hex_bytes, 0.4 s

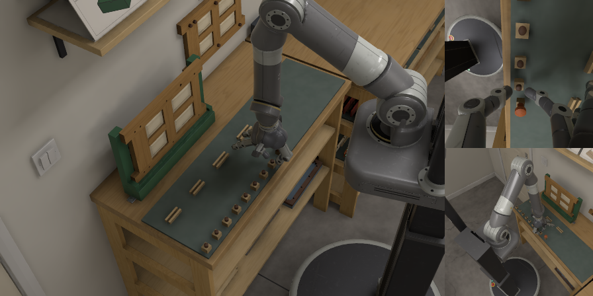R 95 1447 1242, 8 99 12, -83 0 56, 24, tips 0 -25 176, 30 125 156, 0 22 178, -30 123 159. Base. Camera 1505, -4 75 66, 100 5 0

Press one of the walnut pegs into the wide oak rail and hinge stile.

80E80A88C800800800D74800800800800800800800800800800800800800800800
